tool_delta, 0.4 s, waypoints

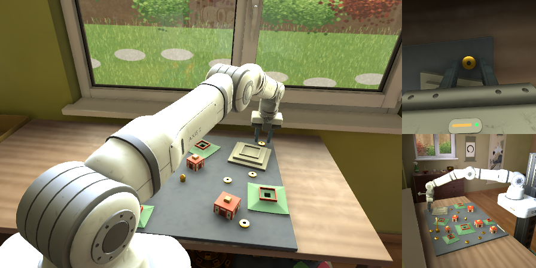R 261 560 905, 2 99 16, 99 0 -12, 37. Base. Camera 600, 1 51 86, 100 -2 0

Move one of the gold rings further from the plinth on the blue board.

R498499512 B500500500
